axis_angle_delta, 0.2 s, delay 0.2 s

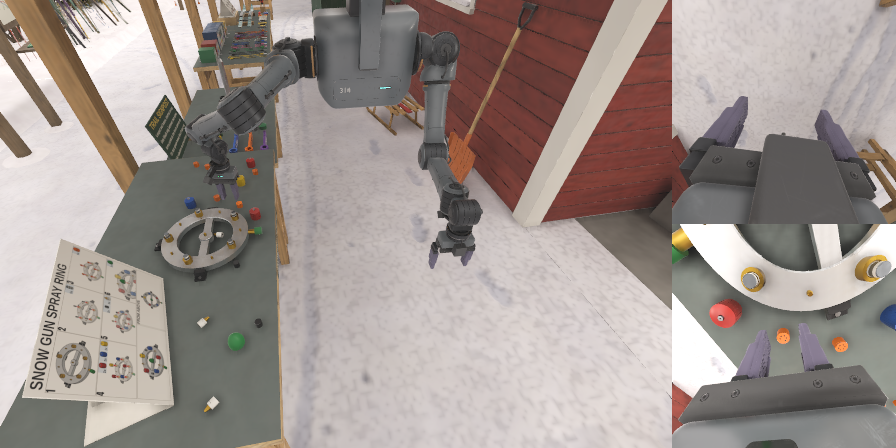R 164 -532 86, 0 0 -100, -13 -99 0, 40. L 542 206 48, 0 0 -100, 0 -100 0, 94. Base. Camera 1157 -175 832, -73 4 -69, 8 100 -3

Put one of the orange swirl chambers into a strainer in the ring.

right position: -3.4 1.3 -1.9; rotation: 0.70 0.71 -0.03 0.2
left position: 0.0 0.0 0.0
